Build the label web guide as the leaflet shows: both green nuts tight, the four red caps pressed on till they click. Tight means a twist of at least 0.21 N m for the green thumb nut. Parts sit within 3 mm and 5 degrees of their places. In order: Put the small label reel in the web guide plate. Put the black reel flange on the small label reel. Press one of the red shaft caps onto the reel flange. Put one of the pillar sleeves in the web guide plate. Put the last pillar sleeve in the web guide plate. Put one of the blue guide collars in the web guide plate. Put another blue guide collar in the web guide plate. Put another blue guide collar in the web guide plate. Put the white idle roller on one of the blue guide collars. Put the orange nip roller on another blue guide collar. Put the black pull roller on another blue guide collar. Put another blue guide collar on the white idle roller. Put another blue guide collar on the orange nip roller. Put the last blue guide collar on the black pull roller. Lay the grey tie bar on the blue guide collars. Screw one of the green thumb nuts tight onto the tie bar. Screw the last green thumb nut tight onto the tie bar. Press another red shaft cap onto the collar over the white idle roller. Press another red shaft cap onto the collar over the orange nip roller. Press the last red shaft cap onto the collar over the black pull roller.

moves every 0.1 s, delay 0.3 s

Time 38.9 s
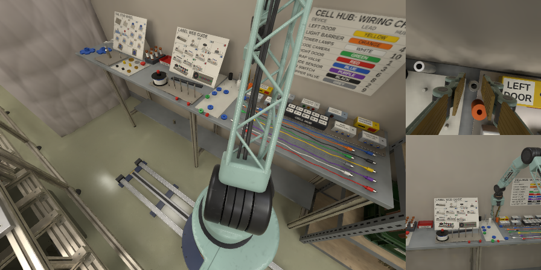C550 R576641488515597521582500443034e543478387

hold
R501500499
hold
R500500500
R499500500500501500474
R500500500
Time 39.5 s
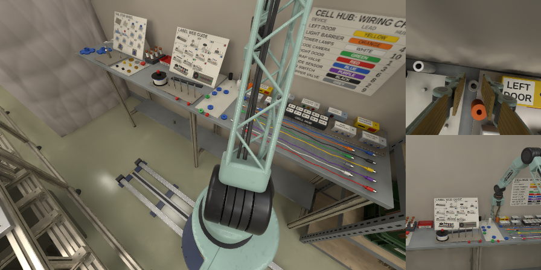C550 R576641488515597521582500443034e543478387

hold
hold
hold
hold
R500494500
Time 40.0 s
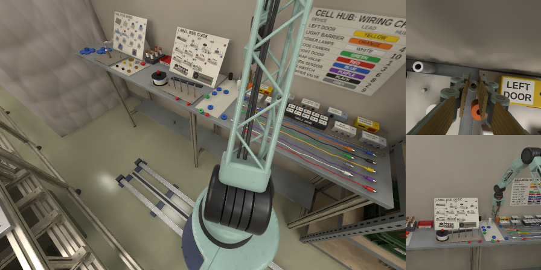C550 R576641488515597521582500443017e543478387

R500483500
R496472500500498500500
R489467500500495500500
R479470500499492500500
R467477500499489500500
R456482500499486500500
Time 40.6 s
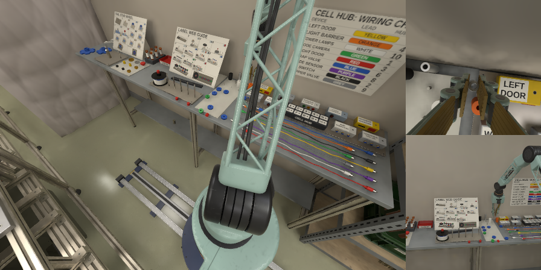C550 R574632488514596522584500445016e540473382

R449483501500483500500
R447483500500482501500
R446485500499482502500
R445486500499482502500
R444487500499482502500
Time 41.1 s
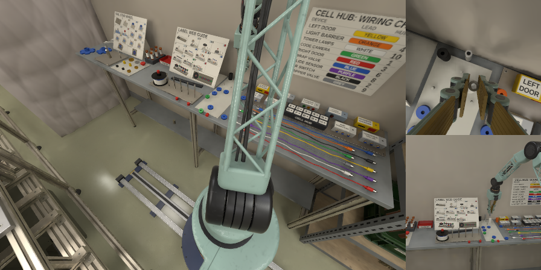C550 R552621488510596525595498469016e530466375

R444490500500482502500
R443492500500482502500
R443494500500481502500
R443496500499481502500
R443496500499482502500
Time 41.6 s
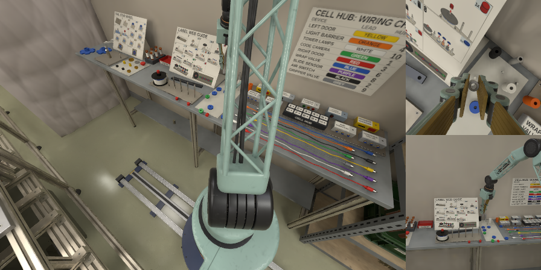C550 R522615487502596526600498501016e518463370

R443497500499482502500
R443497499500482502500
R443497500500482502500
R442497500500482503500
R443497500499481502500
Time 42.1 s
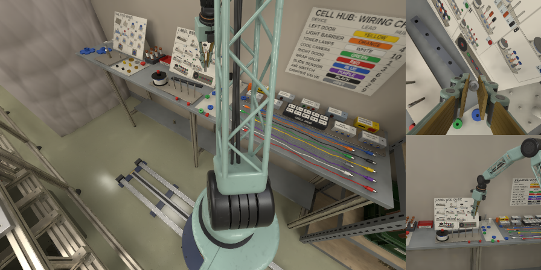C550 R492613487494597524594498533016e508463370

R443497500500481502500
R443496500500482502500
R443497500500482502500
R443497500500482502500
R447498500500483503500
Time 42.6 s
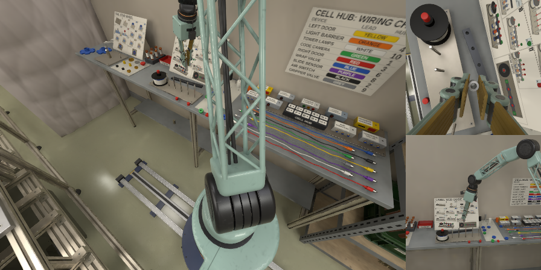C550 R462610486486597520579498562016e496465372

R456498500500486502500
R468504501500490502500
R481513500500494502500
R492514501
R498507500500499502500
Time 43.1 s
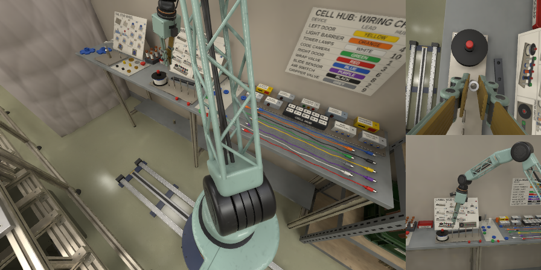C550 R438610486481597515559499581016e486470376

hold
hold
hold
R500504500
R501507500
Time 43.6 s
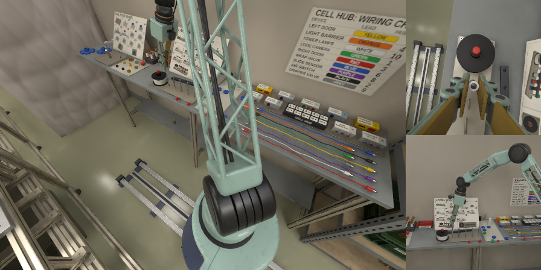C550 R436613486479597515557500582016e486471377

R501508500
R500508500
R500512500
R500518500
R500522500
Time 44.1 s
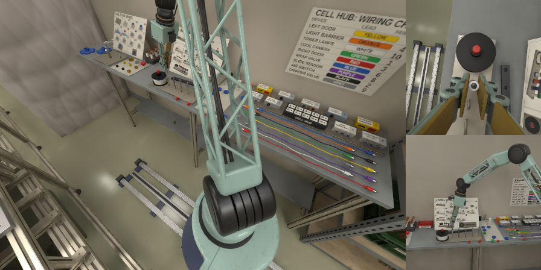C550 R436616486479597515557500582016e485472379

R500525500
R500527500
R500527500
R500526500
R500523501
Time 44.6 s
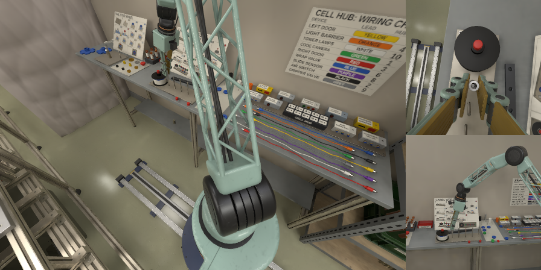C550 R436628486479597515557500582016e483476383

R500517501
R500510500
R500504500
R500502500
hold
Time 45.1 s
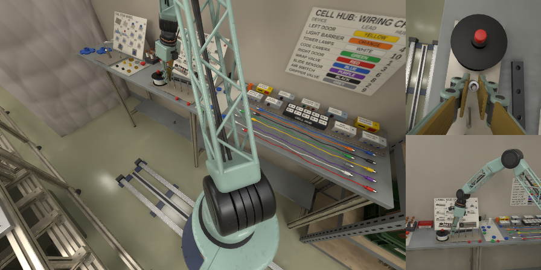C550 R436638486479597515557500582016e482480388

hold
R500500500
hold
hold
hold
R500500500500500500518
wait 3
R500496500
R500486500
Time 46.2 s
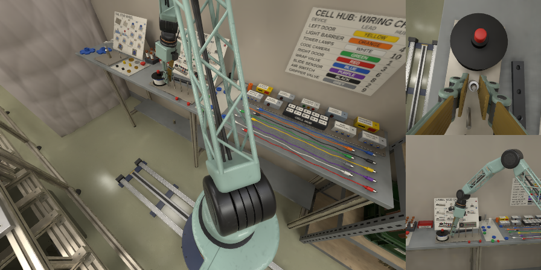C550 R436638486479597515557500582033e482480388

R501474500
R504465500
R511463499500502500500
R524467498500508500500
R537476497499514500500
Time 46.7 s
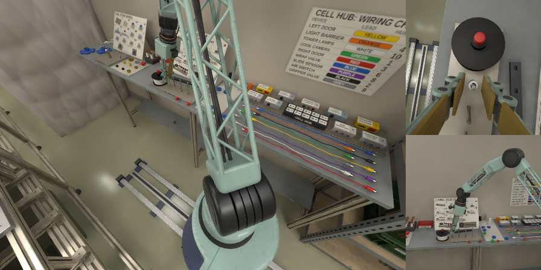C550 R436631486479597515557500582034e484476383

R547489497499518500500
R552498496499519500500
R554502495500519499500
R555503495500519499500
R554503495500519499500
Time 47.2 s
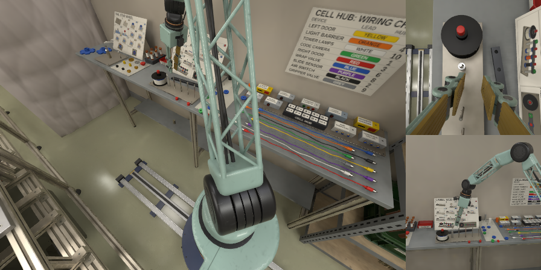C550 R453619485482596519573500568034e494468375

R555503495499519498500
R554504495499519498500
R554504496499519498500
R555503495499519498500
R555504495500519498500
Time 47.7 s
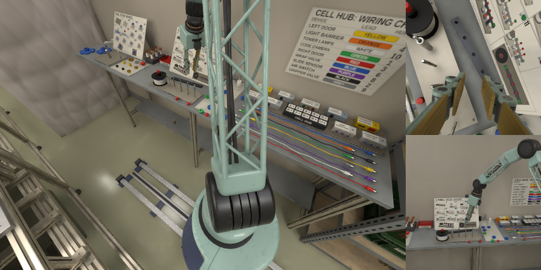C550 R482620482488596524592501540034e505464371

R555504495500519498500
R554504496499519498500
R555503498499519498500
R555504502499519498500
R554504508500520498500
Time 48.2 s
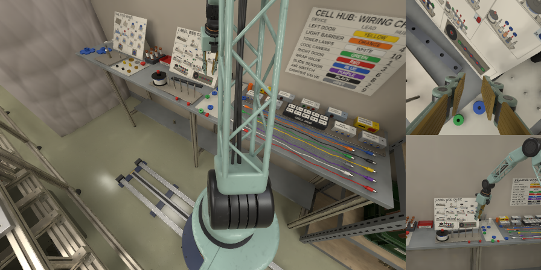C550 R507622480496596526599502510034e514462369

R551504516500520497500
R548504524499519497500
R545504532500519498500
R542505537500519498500
R537503536501518498500
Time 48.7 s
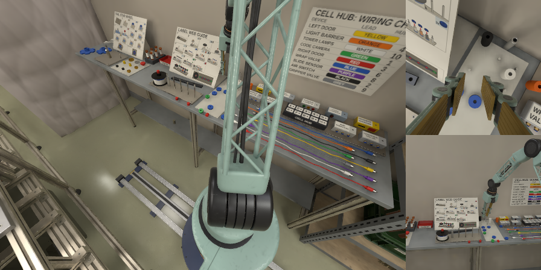C550 R535623483505597525597502475034e524464372

R528503531501514497500
R520502521501510497500
R510501511
R503501503502502498500
hold
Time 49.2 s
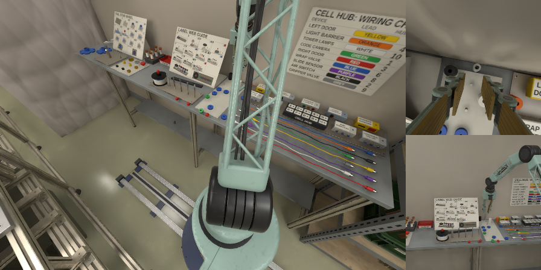C550 R556625501513597520584500445034e531476388

R500500500501500499500
R500503501
R499511501
R499520501
R500526501
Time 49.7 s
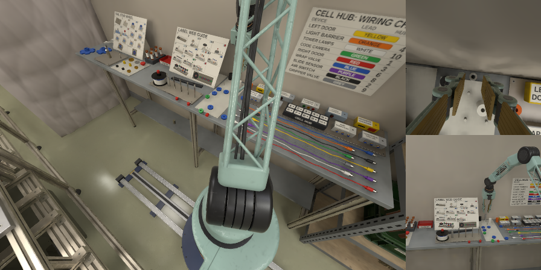C550 R558625502515597521582500443034e531476388

R500527500
R500523500
R500518500
R500513500
R500509500
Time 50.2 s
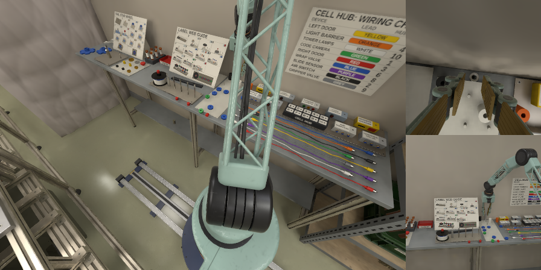C550 R557635502515597521582499443034e532481393

R500503499
R500501500
hold
hold
R500500500500500500474
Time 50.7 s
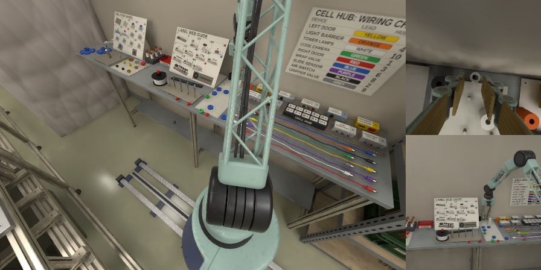C550 R557641502515597521582500443034e532483395

hold
hold
hold
hold
hold
R500496500
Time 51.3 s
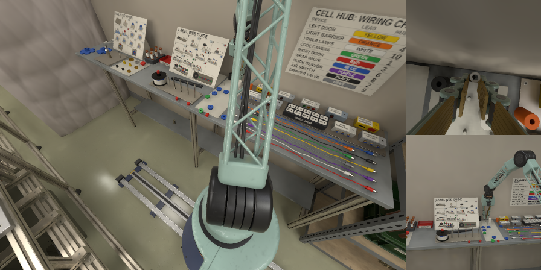C550 R557641503515597521582500443016e532483395

R500486500
R498475498500498500500
R493469495500495500500
R486471490500490500500
R476478484500485500500
R467484478499479501500
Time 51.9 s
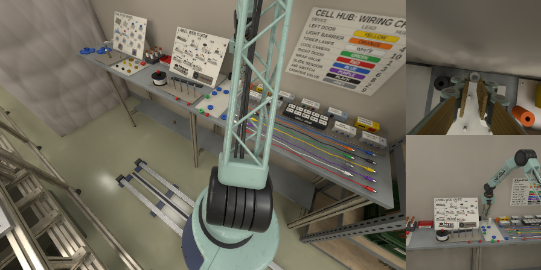C550 R557636502515596522583500444016e531481393

R460488473499476501500
R457488470499474501500
R456487469498473501500
R456487469498472502500
R455488469497472502500
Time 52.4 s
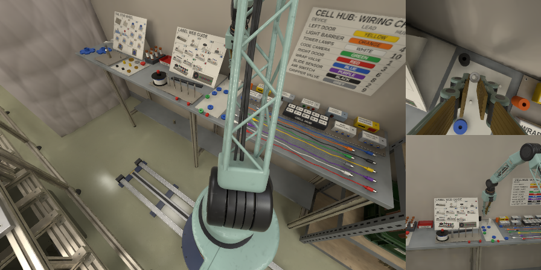C550 R541624491508596527597499475016e525467376

R456488469498472502500
R455488470498472502500
R456487469498473502500
R455488469498473502500
R455488469498472502500
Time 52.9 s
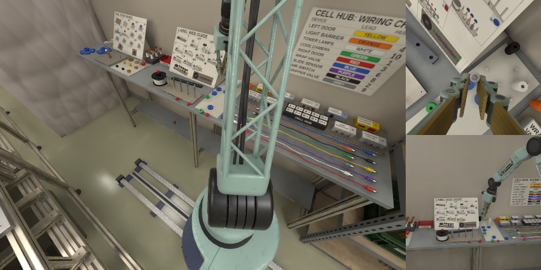C550 R518618475495596527597498525016e519458362

R455488469498472502500
R458489471498474502500
R464491475498477501500
R474497482498483502500
R484507490498490502500
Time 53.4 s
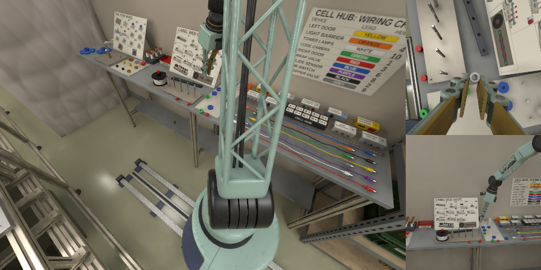C550 R495611458484596521573498568016e513452350

R492512496498495502500
R497509499
hold
hold
hold
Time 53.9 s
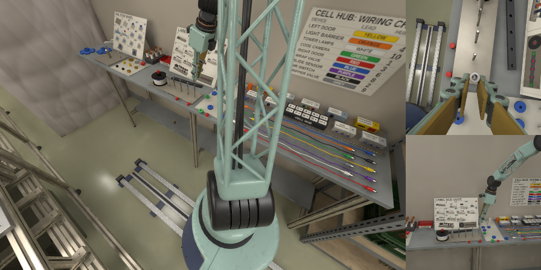C550 R485613451479597515557500582016e511453351

R500504501
R500507501
R500509501
R500508499
R500511500
